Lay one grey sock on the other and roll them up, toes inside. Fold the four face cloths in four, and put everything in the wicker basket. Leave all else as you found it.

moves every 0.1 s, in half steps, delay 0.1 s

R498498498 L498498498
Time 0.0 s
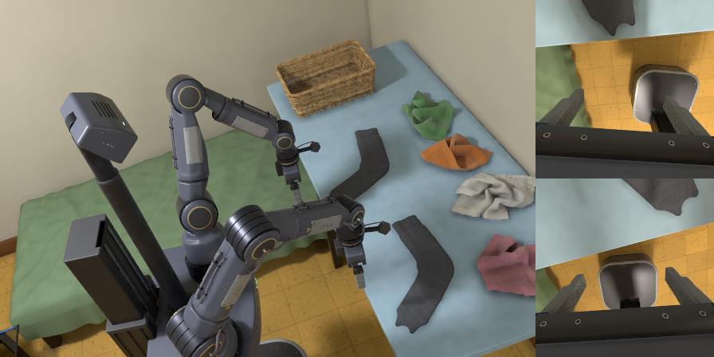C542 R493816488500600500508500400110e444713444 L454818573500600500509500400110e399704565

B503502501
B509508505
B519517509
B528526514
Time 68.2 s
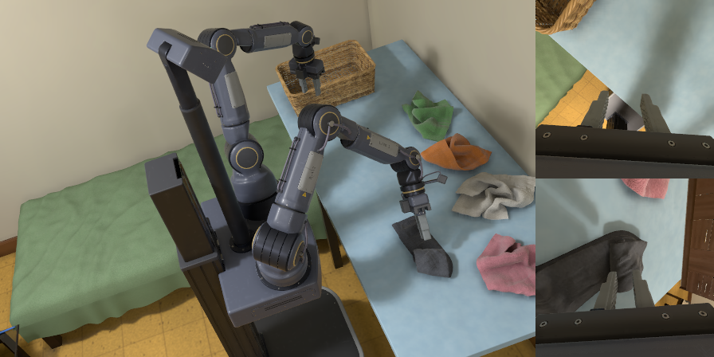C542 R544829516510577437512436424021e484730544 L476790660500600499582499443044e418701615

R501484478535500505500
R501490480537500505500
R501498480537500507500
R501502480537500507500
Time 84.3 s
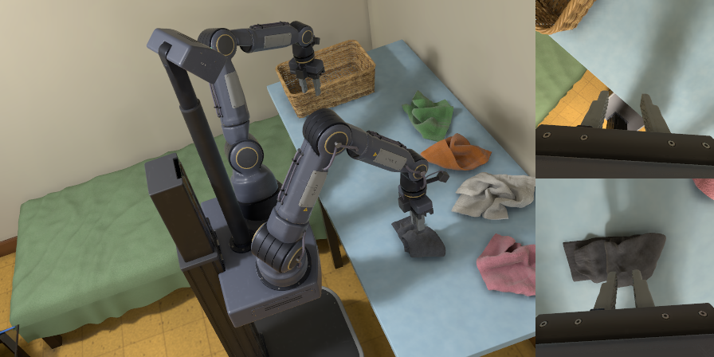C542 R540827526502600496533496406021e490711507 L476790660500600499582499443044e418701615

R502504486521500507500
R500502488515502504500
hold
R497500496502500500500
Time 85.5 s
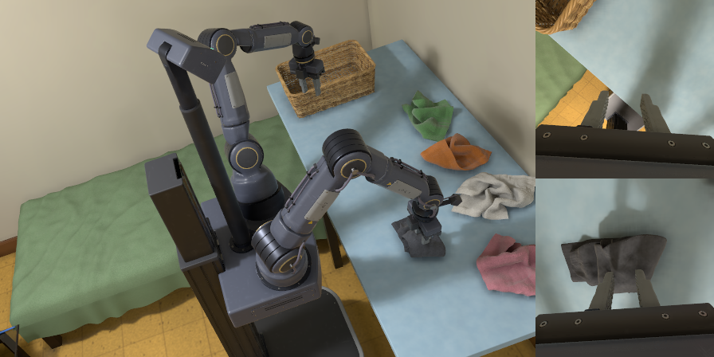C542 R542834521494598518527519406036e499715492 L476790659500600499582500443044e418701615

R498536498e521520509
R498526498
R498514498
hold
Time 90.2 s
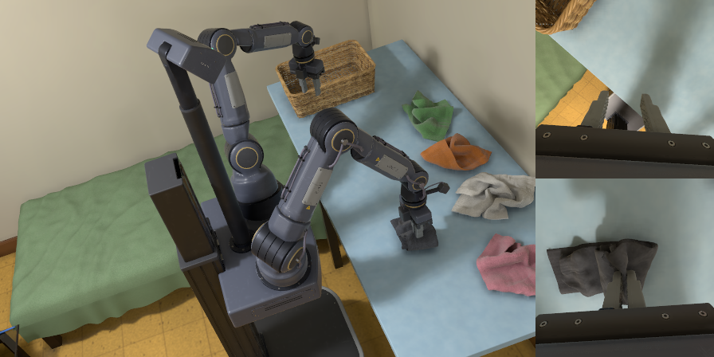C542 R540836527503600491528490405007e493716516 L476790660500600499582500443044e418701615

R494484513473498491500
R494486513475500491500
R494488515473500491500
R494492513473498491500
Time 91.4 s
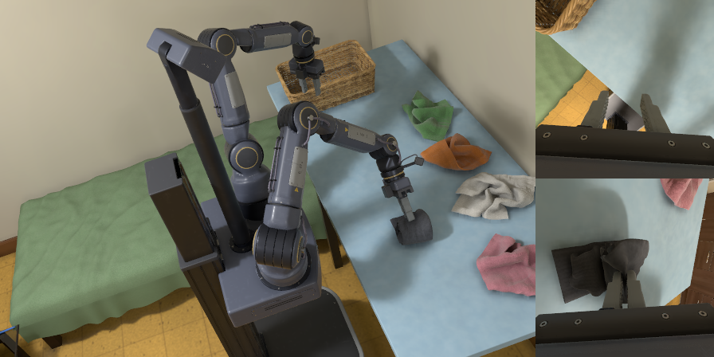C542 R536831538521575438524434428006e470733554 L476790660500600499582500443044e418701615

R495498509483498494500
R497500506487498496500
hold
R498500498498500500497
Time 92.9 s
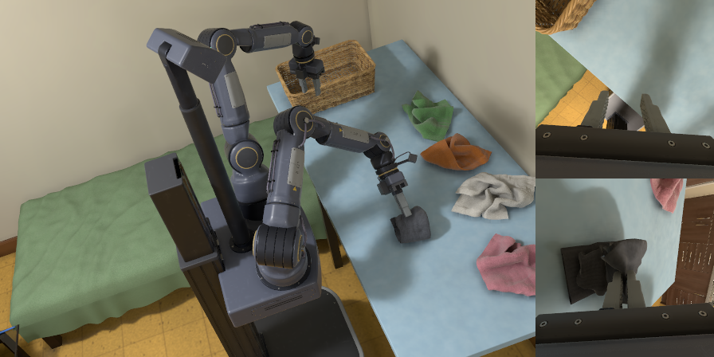C542 R535832542525564427521423440006e465743561 L476790660500600499582499443044e418701615

R490508519487502496500
R490508519487502496500
R490510519489500495500
R490510519
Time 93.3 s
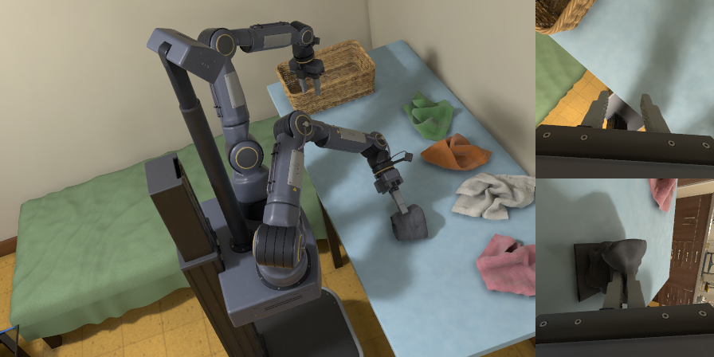C542 R533834546527556422518417447006e464751565 L476790660500600499582500443044e418701615

R492512519
R492514519500500500500
R492514517498500500500
R494510513
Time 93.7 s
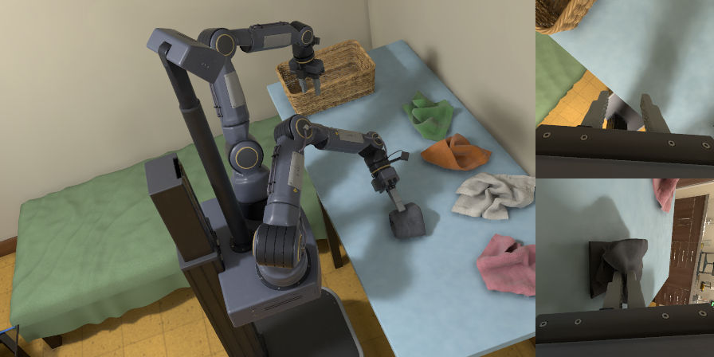C542 R532836551528554420517416449006e463755567 L476790660500600499582499443044e418701615

R495506509
R499502504
hold
hold
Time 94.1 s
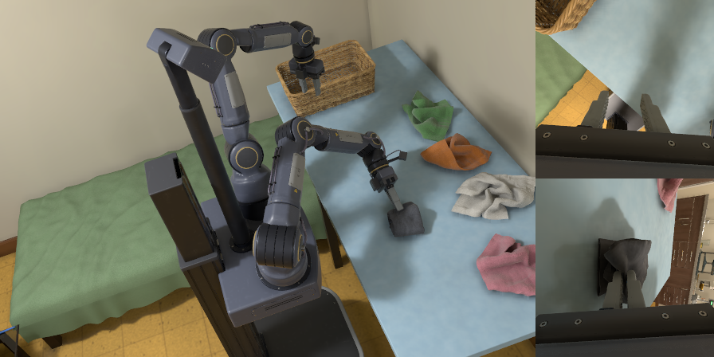C542 R531838554528553420517415450006e463758567 L476790660500600499582499443044e418701615

hold
hold
R498498498500500498514
hold
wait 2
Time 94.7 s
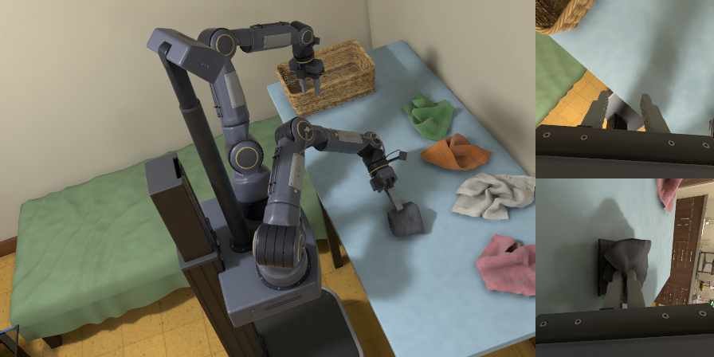C542 R531838554528553420517415450006e463758568 L476790660500600499582499443044e418701615

hold
hold
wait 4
R497496506
R492490517
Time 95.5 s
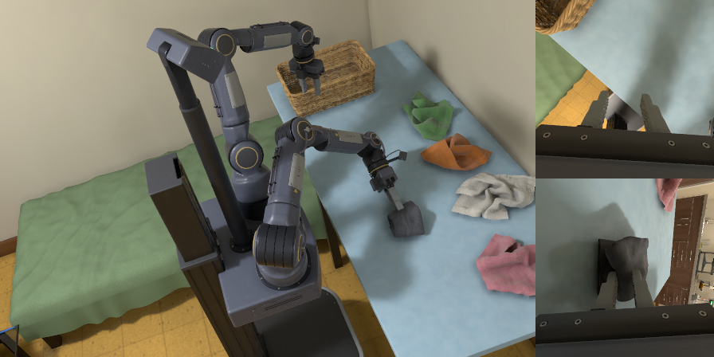C542 R531838554528553420517415450020e463758568 L476790660500600499582499443044e418701615

R489484526
R488478528502500502500
R492474519511500505500e495476495
R497472506521500507500e498450484
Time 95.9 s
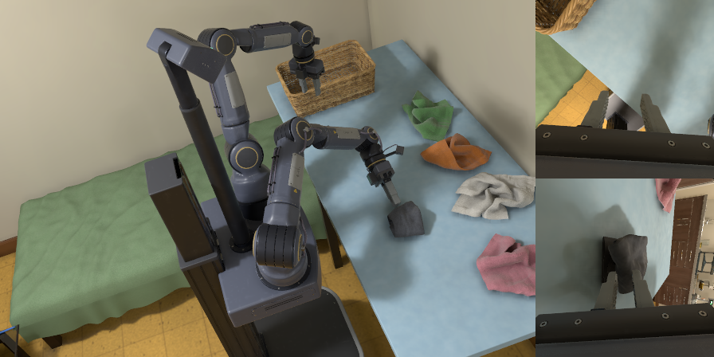C542 R529835559528553420517415449020e462757568 L476790660500600499582499443044e418701615

R499468496530500510500e502426471
R501468492532500512500
R502468488534500512500
R502468486534500512500
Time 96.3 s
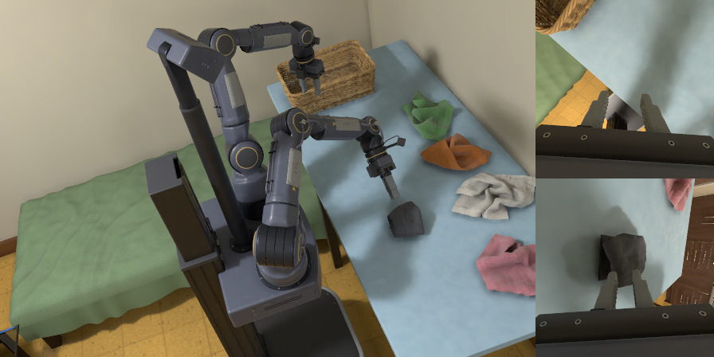C542 R529829559524569432523428435020e463744562 L476790660500600499582499443044e418701615

R502474484532500512500
R504478481532500512500
R506486481534502512500
R504494481534502512500
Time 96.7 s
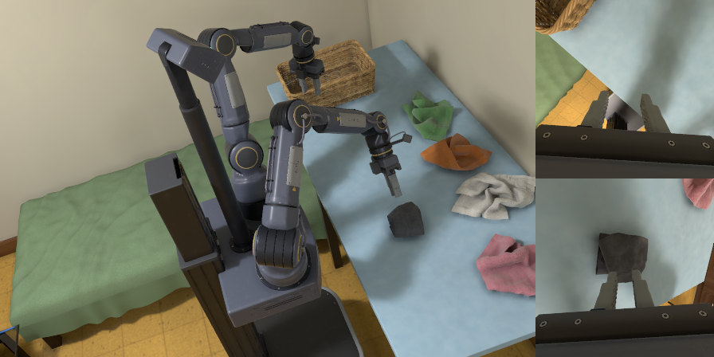C542 R530824556517585451528448419020e466728551 L476790660500600499582499443044e418701615

R505498479532500512500
R505500479532500510500
R505502475534500510500
R507504473534500512500
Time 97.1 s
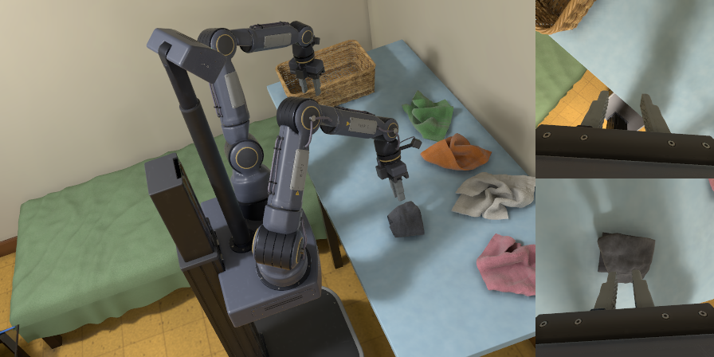C542 R532823553509596473531471409020e473718538 L476790660500600499582499443044e418701615

R508504471532500512500
R508504469532500512500
R508504469530500510500
R507504473525500509500
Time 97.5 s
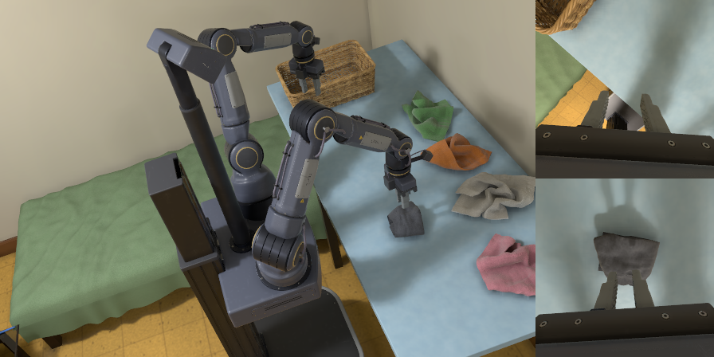C542 R533824547500600497533497406020e482712521 L476790660500600499582499443044e418701615

R505502479519500506500
R502502484513500504500
R501500490508500503500
hold
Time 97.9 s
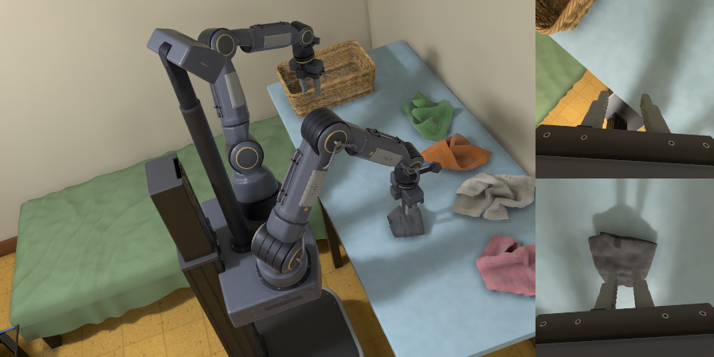C542 R535825542495599512532513406020e488711510 L476790660500600499582499443044e418701615

hold
hold
hold
R505488495498502500500 L501496496502500500500
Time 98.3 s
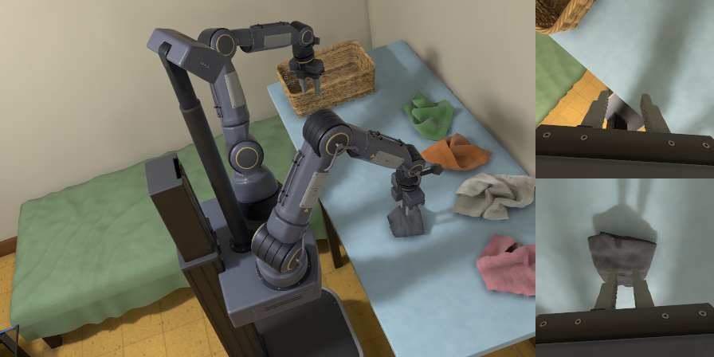C542 R535825542495599513532514406020e489711509 L476790660500600499582499443044e418701615

R515474490496502499500 L505492493506500497500
R526458482 L509490489507500495500
R535448477496502497500 L512488486509500493500
R549442471494504497500e492496499 L516484484511498492500
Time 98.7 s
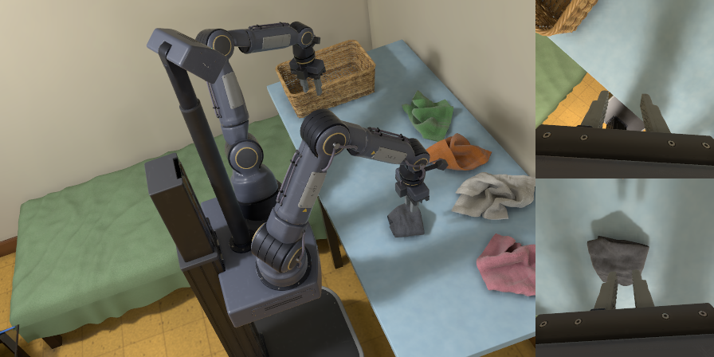C542 R539819540496599511531512406020e488710508 L477788658503600503582500443044e416701615

R556440468492504497500 L518482484511498492500
R560446466492502497500 L518482484513498492500
R564454463492502497500 L518482482513500492500
R567460461494504499500 L518482482513500490500
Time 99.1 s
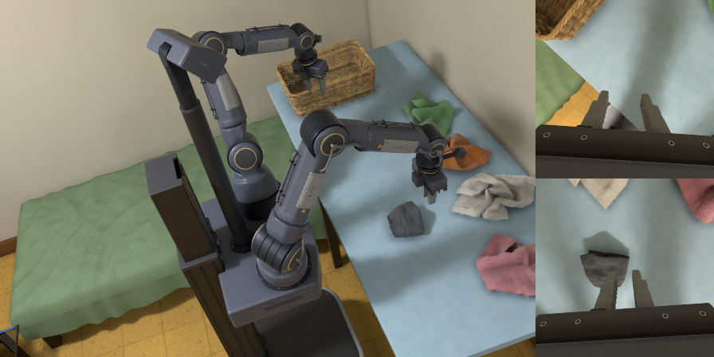C542 R551807533498600505529506405020e487710507 L481785655508599512583500444044e412701613

R573462460496504499500 L518482484513498490500
R577468458496502499500 L518482484513498492500
R575474458496502499500 L518482482513498492500
R573478460 L518482484511500492500
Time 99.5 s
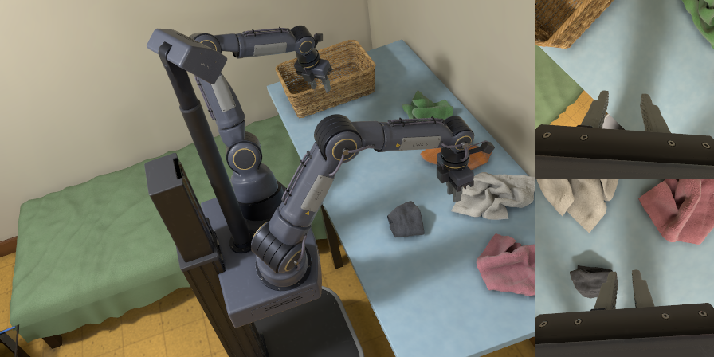C542 R567799525499600502527502404020e494714506 L485781652514597522584500445044e408701613

R564484465498502498500 L514484486509500493500
R549492473 L509488489507500495500
R534494479498502498500 L505492491506498497500
R517498488
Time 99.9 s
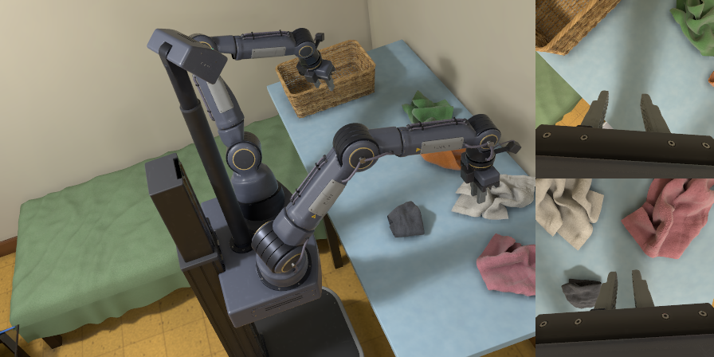C542 R580797518499600500526500403020e504722505 L489779649518594528584500445044e405701612

R505498495 L500498498
hold
hold
hold
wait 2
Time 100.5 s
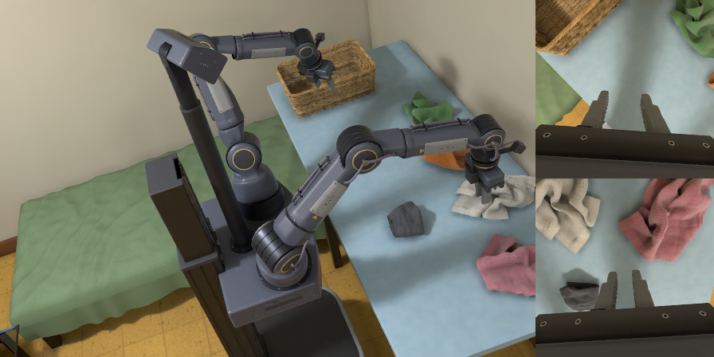C542 R582797517500600499526500403020e506724505 L489779649518594529584501446044e406701613

R496498501
hold
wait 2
L504500485500504500540
L512502468498508500540
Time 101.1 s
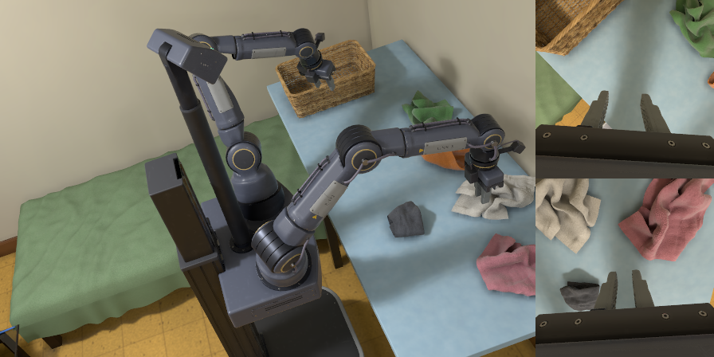C542 R582796517500600499526500403020e505724505 L489779649518594529584501446044e406701613

L519506447496510503540
L525510432495514507540
L532514419495518507540
L536518408495520507540
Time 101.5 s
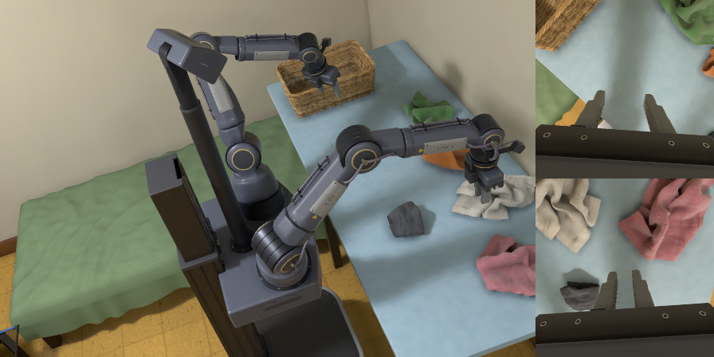C542 R582796517500600499525499403020e505724505 L493780639518595525580501440061e408701613

L536520408493520507535
L536524408493520507500
L536528408493520507500
L536530408493520507500
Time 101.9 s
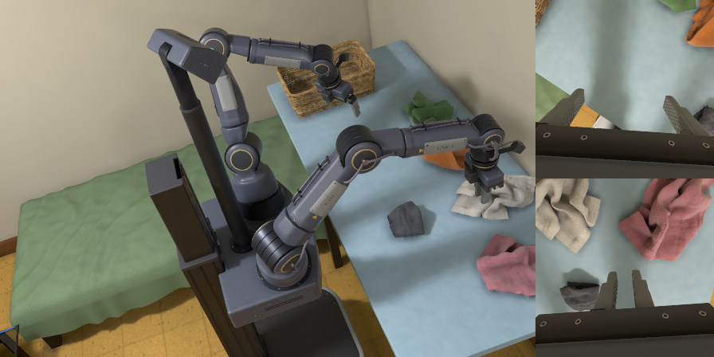C542 R582797517500600499526499403020e505724505 L501785620516597519570502429110e418701613

L535530413493520507500
L533532415493520507500
L533534415493520507500
L533536415493520507500
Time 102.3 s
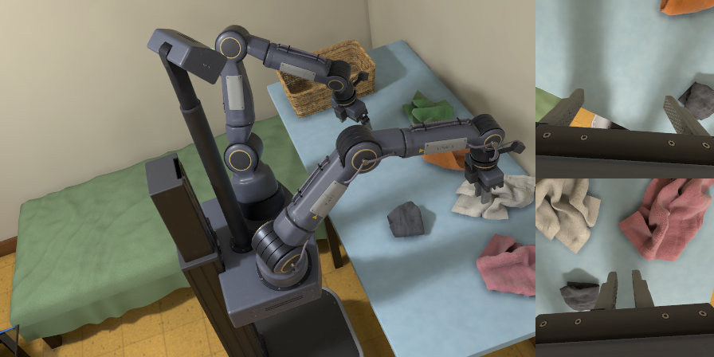C542 R582797517500600499526500403020e505724505 L509792601512599512559503419110e432701611

L534538419493520507500
L532538419493522507500
L532538421493520507500
L532540419493518507500
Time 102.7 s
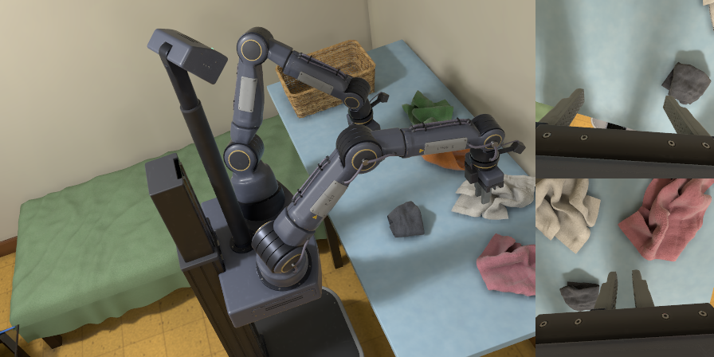C542 R582797517500600500526500403020e505724505 L516800584508600506545501411110e448704607

L534544419497514504500
L537548412498510502500
L539552410498510502500
L535554415498510502500
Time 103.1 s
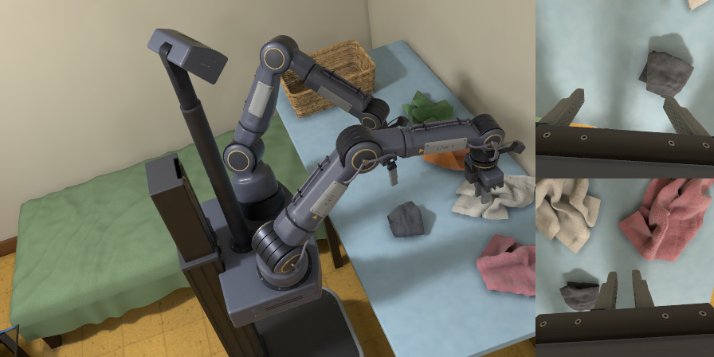C542 R582797517500600500526500403020e505724505 L524810566504600502536501407110e464710598

L532560423498508502500
L528566434498508502500
L518570455498508502500
R498498500 L509572475498508502500
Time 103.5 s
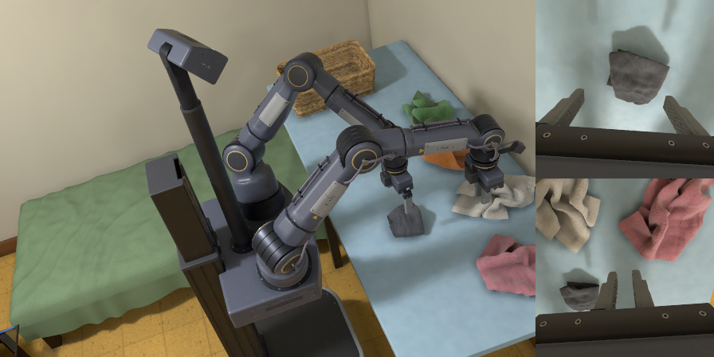C542 R582797517500600500526500403020e505724505 L532823549501600501529501404110e478720587

L503574490
L500570500
L498556502
L498538502
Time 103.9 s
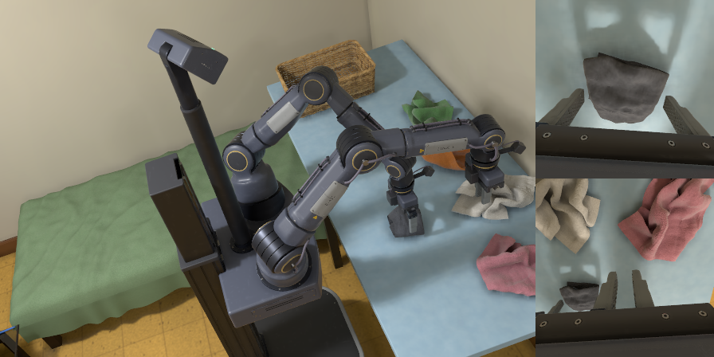C542 R582797517500600500526500403020e505724505 L533840546500600501526501403110e487731582

L498520500
hold
hold
hold
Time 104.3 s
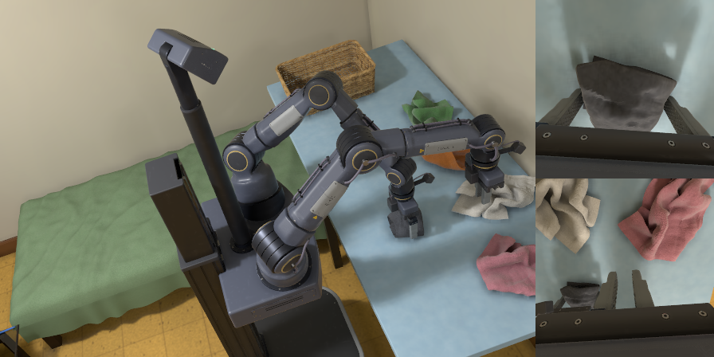C542 R582797517500600500526500403020e505724505 L533844545500600500526500403110e488732581

hold
hold
L498498502
hold
L496498503
hold
hold
L498498500500500500493
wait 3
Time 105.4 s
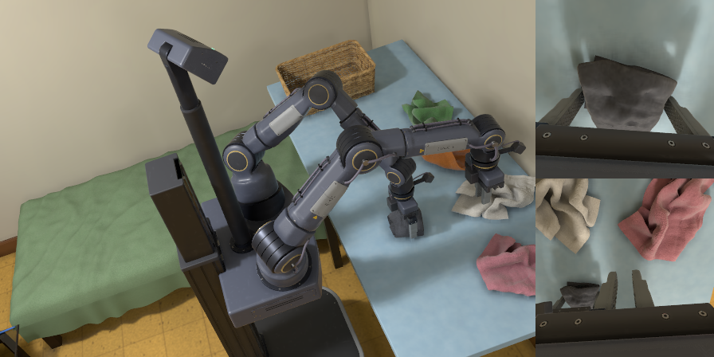C542 R582797517500600500526500403020e505724505 L533844546500600500526500403110e488732581

L498498502500500498493
hold
L498498500500500500493
L498500500
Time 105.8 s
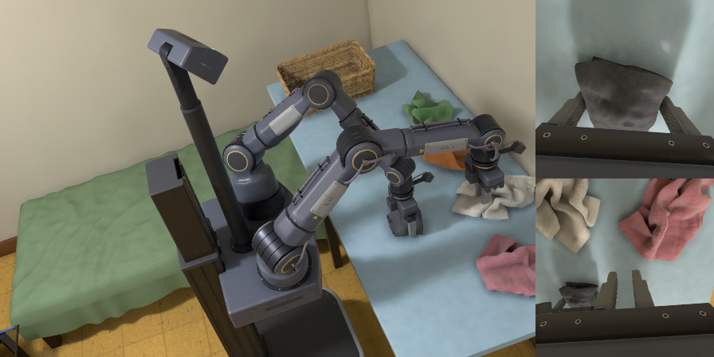C542 R582797517500600500526500403020e505724505 L533844546501600500526500403096e488731581

L498500500500500500493
hold
L498498500500500500493
hold
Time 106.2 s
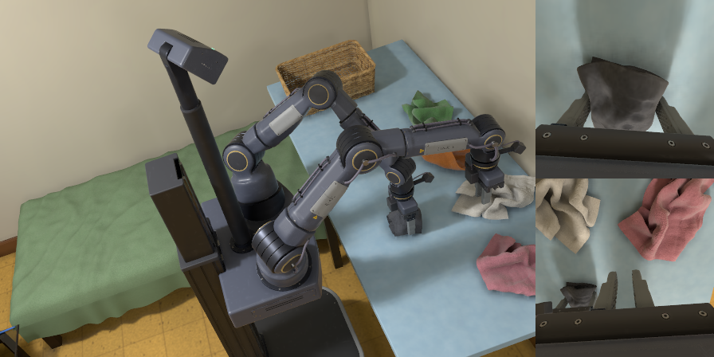C542 R582797517500600500526500403020e505724505 L533844546501600500526500403082e488732581

L498498500500500500493
hold
L498500500500500500493
hold
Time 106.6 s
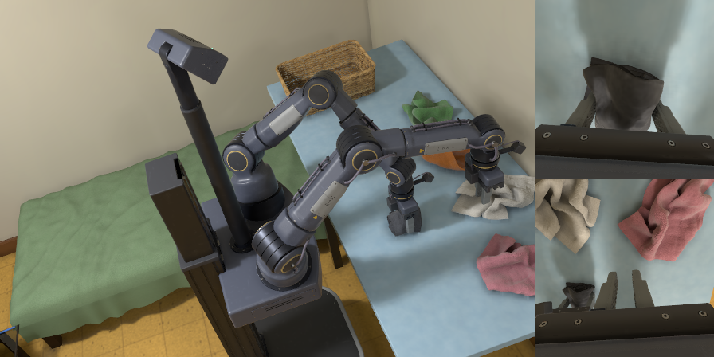C542 R582797517500600500526500403020e505724505 L533844546500600500526500403068e488732581

L498498502500500500493
L498498502
L498498500500500500493
hold
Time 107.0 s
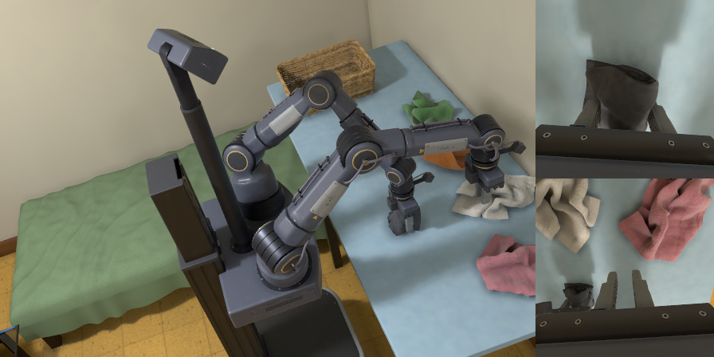C542 R582797517500600500526500403020e505724505 L533844546500600500526500403055e488732581

L498500500500500500493
hold
L498500500500500498493
hold
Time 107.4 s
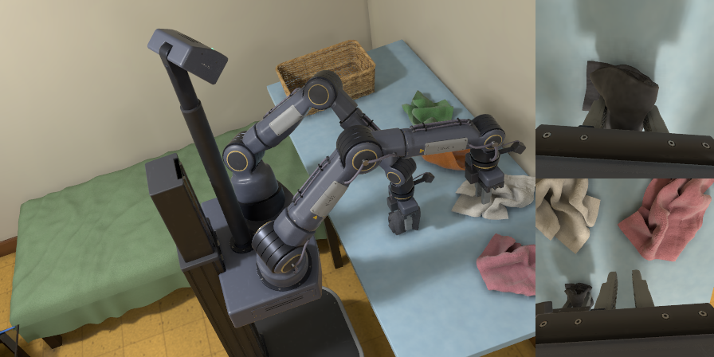C542 R582797517500600500526500403020e505724505 L533844546500600500526500403041e488732581

L498500502500500500493
L498500502
hold
L497500506
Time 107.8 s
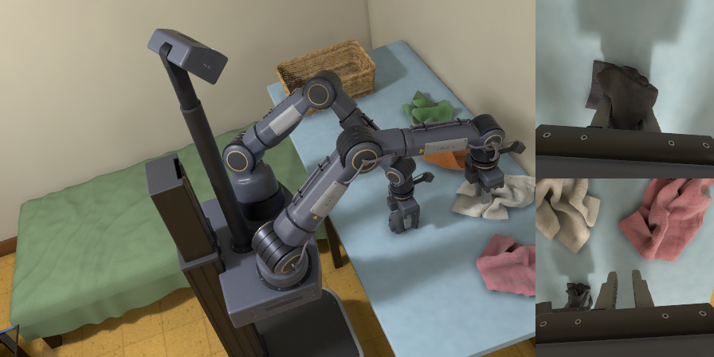C542 R582797517500600500526500403020e505724505 L533844546500600500526500403029e488732581

L494502513
L492502517
L494502515
L494502515
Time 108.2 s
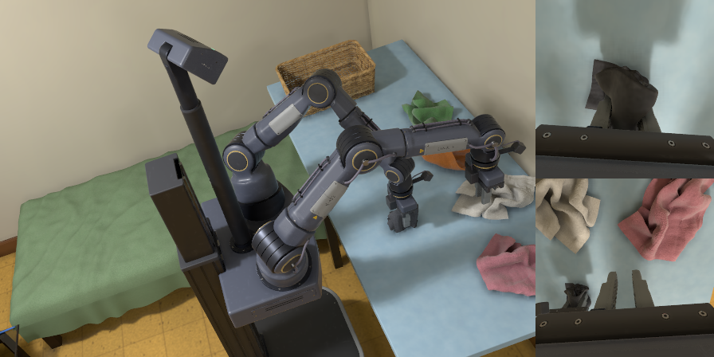C542 R582797517500600500526500403020e505724505 L533844548500600500526500403029e488731583

L494502517
L494502517
L494502515
L495502511
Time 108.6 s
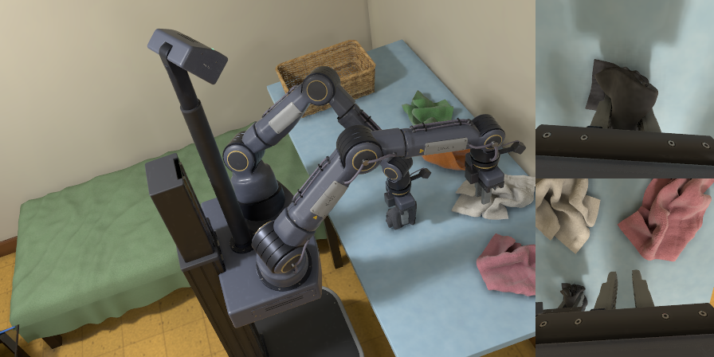C542 R582797517500600500526500403020e505724505 L532844551501600500526500403029e487730584

hold
hold
hold
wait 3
L498488502500500500496
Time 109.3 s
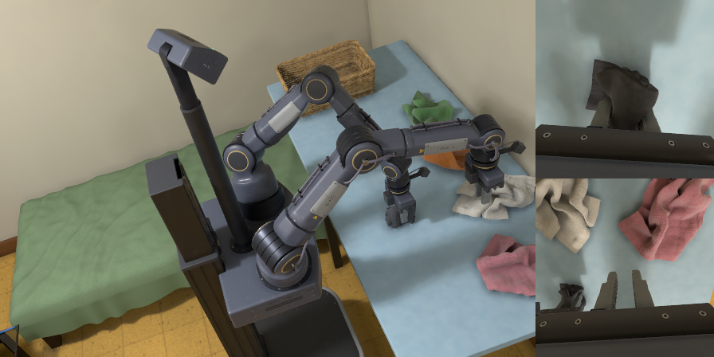C542 R582797517500600500526500403020e505724505 L532844552501600500526500403029e487730585

L498470502
L496450501500500500495
L496432501
L496420503
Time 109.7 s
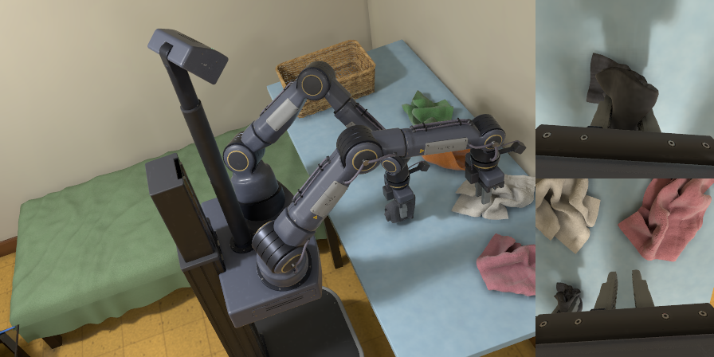C542 R582797517500600500526500403020e505724505 L531837552501600500526500403026e484727586

L497418506
L496418517e469470528
L495434521
L496466515
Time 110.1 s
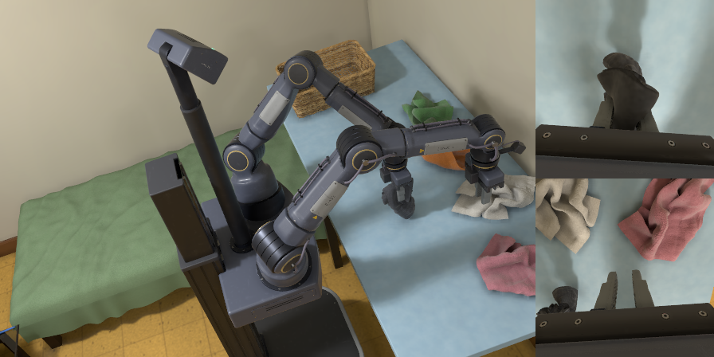C542 R582796517500600500525500403020e505724505 L531819555501600500526500403025e477719591

hold
hold
L498498500
hold
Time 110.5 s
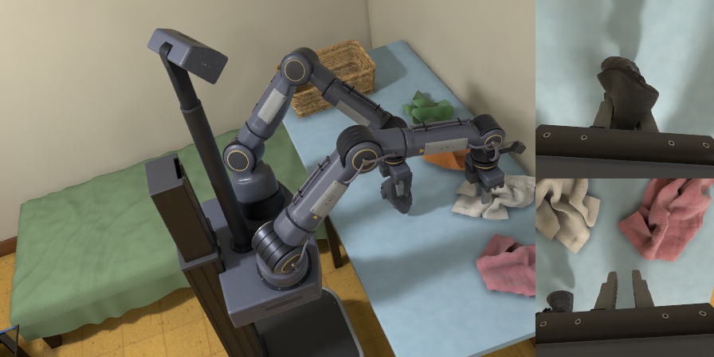C542 R582797517500600500525500403020e505723505 L531817556500600500526500403025e475717593

hold
hold
hold
hold
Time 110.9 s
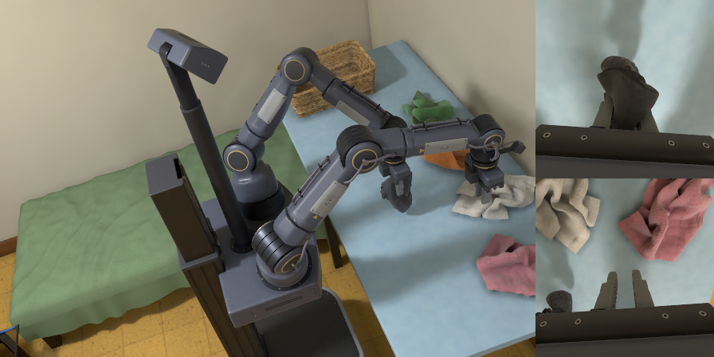C542 R582797517500600500526500403020e505723505 L531817556500600500526500403025e475717593

hold
hold
hold
hold
